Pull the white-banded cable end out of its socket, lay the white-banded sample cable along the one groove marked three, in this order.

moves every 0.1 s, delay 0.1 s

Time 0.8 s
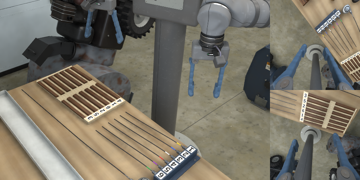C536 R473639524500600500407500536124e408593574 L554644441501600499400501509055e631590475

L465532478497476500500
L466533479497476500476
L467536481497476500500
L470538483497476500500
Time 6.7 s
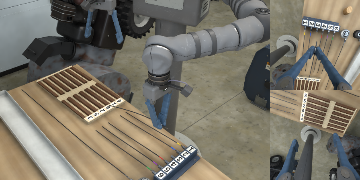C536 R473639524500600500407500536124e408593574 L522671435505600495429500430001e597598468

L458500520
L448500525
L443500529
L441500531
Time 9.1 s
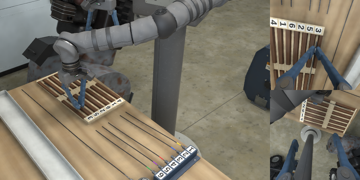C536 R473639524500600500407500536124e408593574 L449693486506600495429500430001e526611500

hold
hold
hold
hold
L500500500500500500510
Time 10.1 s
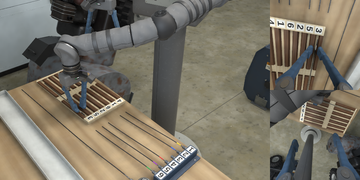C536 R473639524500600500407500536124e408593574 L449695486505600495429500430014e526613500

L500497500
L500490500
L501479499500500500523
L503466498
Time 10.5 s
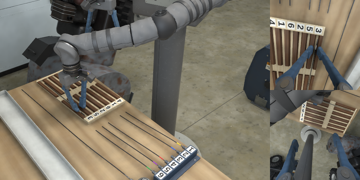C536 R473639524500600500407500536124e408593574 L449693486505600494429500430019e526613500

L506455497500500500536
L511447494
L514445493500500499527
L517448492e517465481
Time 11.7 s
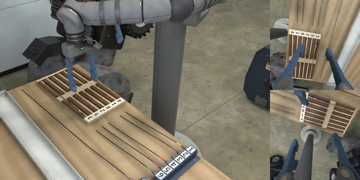C536 R473639524500600500407500536124e408593574 L457663481506600494429500430080e536591488

hold
hold
hold
hold
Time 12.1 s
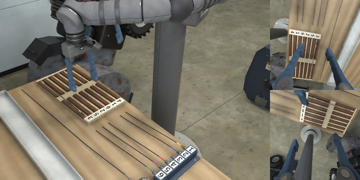C536 R473639524500600500407500536124e408593574 L457662481506600494429500430080e536591488

hold
hold
hold
hold
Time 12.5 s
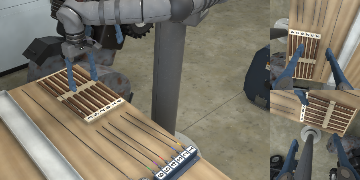C536 R473639524500600500407500536124e408593574 L457662481506600494429500430080e536591488

done
